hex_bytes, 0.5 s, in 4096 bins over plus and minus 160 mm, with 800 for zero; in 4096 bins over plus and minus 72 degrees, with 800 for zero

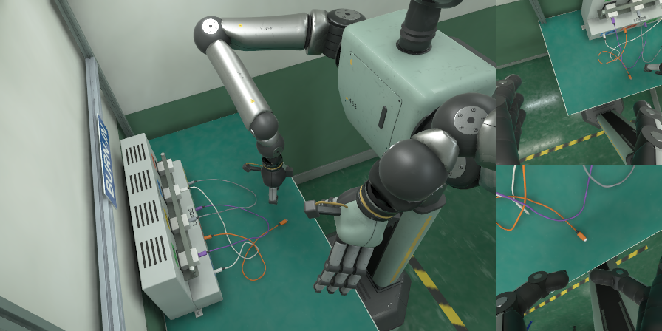R 2 917 642, 3 100 -1, 20 0 98, 22, tips 0 -21 129, 23 98 133, 0 19 131, -23 103 129. L 87 565 281, -36 93 6, 3 -5 100, 126, tips 0 76 145, 23 -74 147, 0 -74 147, -23 -74 147. Base. Camera 1110, -7 76 64, 100 10 0

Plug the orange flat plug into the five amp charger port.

7CE7EDD9C7A47AA484D2F800800800800800800800800800800800800800800800800800800000800800800800800800800800800800800800800800800
